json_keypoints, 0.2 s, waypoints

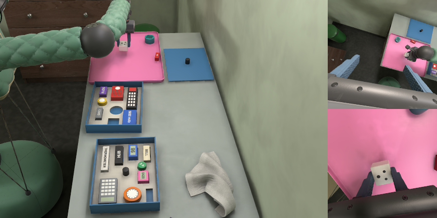R 694 125 63, 0 0 -100, 98 -19 0, 41. L 584 386 478, 43 0 -90, 0 -100 0, 110. Base. Camera 659 -1447 966, 12 75 -65, 99 -14 2
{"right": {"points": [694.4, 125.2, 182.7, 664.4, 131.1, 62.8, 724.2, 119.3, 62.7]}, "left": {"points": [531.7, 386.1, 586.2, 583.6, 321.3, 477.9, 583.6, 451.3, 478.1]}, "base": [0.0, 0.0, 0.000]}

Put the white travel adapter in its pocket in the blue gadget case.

{"right": {"points": [690.9, 102.1, 205.2, 665.6, 106.7, 85.3, 715.7, 97.2, 85.2]}, "left": {"points": [531.7, 386.5, 586.1, 583.6, 321.6, 477.8, 583.6, 451.6, 477.9]}}
